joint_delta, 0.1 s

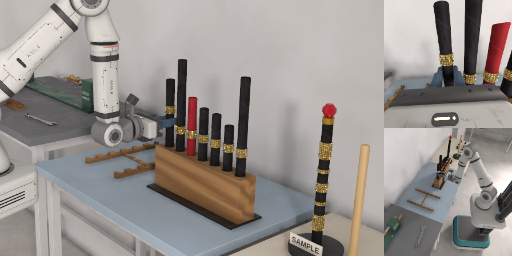R joints 39 40 139 -21 -89 0, 533 -274 210, 95 -30 0, -30 -95 0, 24. Torso joints 488. Camera -929 -1235 720, 82 50 -29, 53 -85 3

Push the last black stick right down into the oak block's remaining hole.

R500550486500467487494
